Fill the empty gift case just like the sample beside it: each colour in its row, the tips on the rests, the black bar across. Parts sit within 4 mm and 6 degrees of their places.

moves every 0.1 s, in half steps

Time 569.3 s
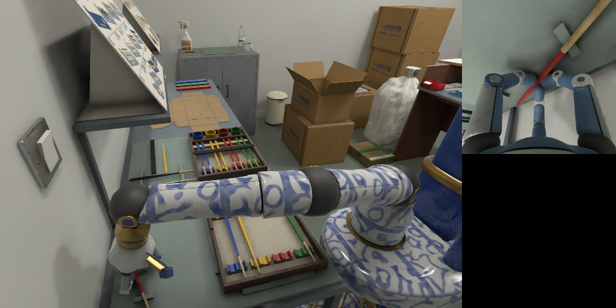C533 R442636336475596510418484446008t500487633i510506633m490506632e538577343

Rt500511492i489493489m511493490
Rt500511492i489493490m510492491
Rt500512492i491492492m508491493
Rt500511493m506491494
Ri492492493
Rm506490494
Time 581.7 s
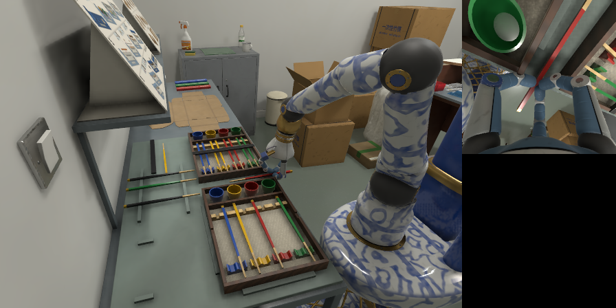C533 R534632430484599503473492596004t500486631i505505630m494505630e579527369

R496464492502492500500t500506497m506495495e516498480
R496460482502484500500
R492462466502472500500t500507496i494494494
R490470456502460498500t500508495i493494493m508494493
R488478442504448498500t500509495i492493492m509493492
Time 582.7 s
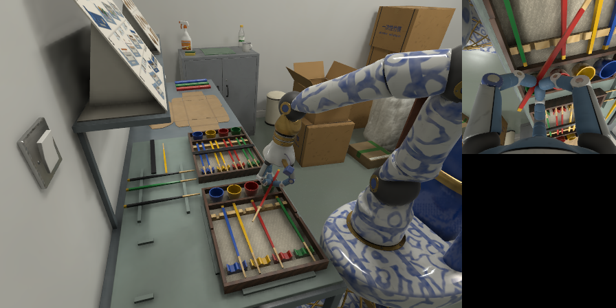C533 R528620400484599498410486541004t500487631i505506630m494506631e596526356

R481508420506432502500
R483510426504436504500
R485512438502446504500
R488514450502456504500
R492514464502468502500t500506496i495495495m506495495
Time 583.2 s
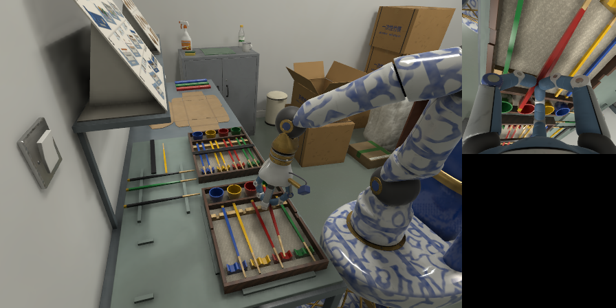C533 R523623380483598494403483483004t500487631i505506630m494506631e601525358

R496512476502478502500
R496510486500488502500
R498508494
R500506498498498500500
hold
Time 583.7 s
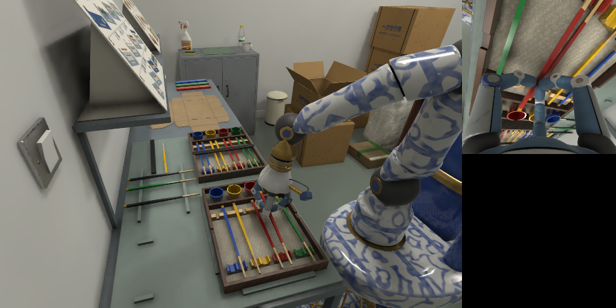C533 R523626377483598493405482475004t500487631i506506630m494506631e600524361

R500500500500500500500
hold
hold
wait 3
R500506502488500502500
R498514502478498504500
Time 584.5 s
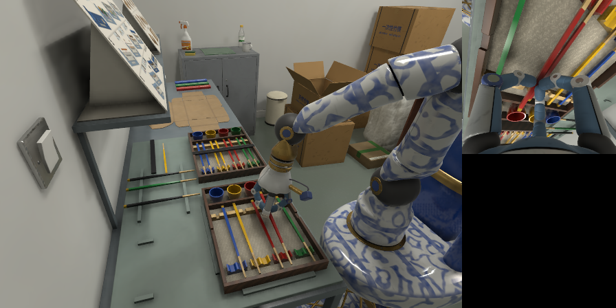C533 R523626377483598492405481475004t500487631i506506630m494506631e600523364

R498520502482500502500
R500522498494500500500
R500518498e494498548
R500512500e498498542
hold
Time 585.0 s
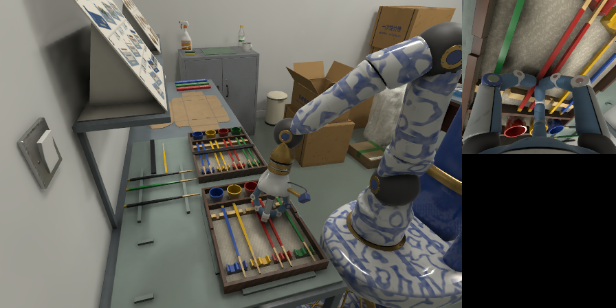C533 R522631377482597482405478477004t500487631i506506630m494506631e598522380

hold
hold
Rt500503499i497497498m503497498
Rt500501500i499500500m501500500
Rt500499500i501500500m499500500
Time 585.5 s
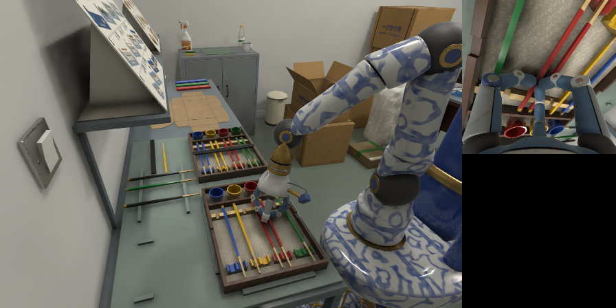C533 R522632377482597482405478477004t500486632i506506631m493506631e598521380

Rt500498500i502501500m499501500
Rt500497499i502501499m498501499
Rt500497500i502502500m497502500
Ri505503500m495503500
Ri506502502m495502502
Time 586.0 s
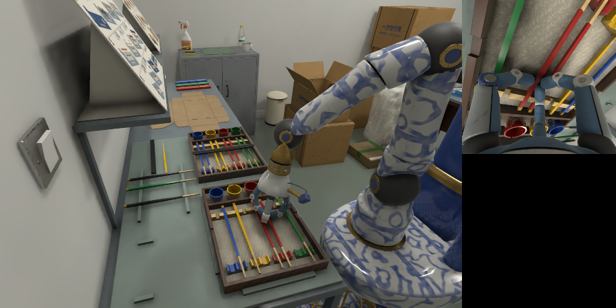C533 R522632377482597482405478477012t500483632i509508631m490508631e598521380

Rt500500501i506501502m496501502
Rm497500501
Rm497501501
Rm496501501
hold
hold
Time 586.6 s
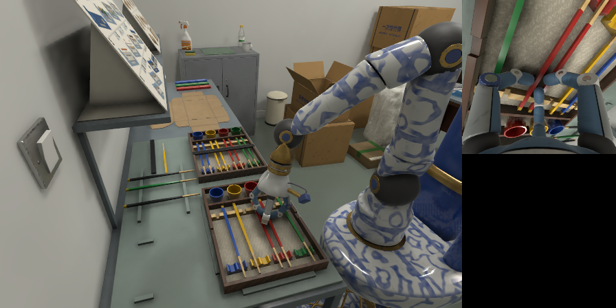C533 R522632377482597482405478477018t500483633i515509632m486508631e598521380

R500496502m497501502
R500488500
R500480500m499501501
R500472500m501500500
R500468500
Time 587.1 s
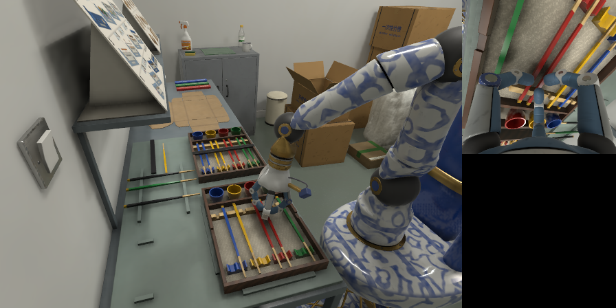C533 R522626377482597482405478477019t500483633i515509632m484509633e599522371

R500466500
R500472500
R500482500
R498490500
hold
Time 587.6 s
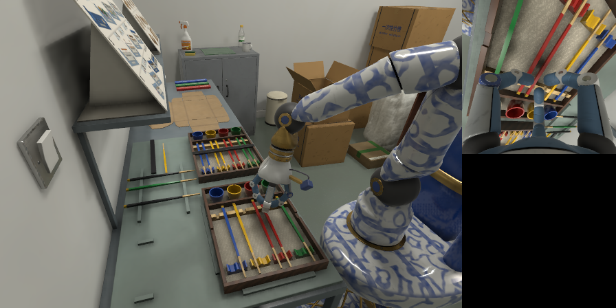C533 R522621377482597482405478477019t500483633i515509632m485509633e602523364

hold
hold
B500498500
B500492500
B500482500
B500473500
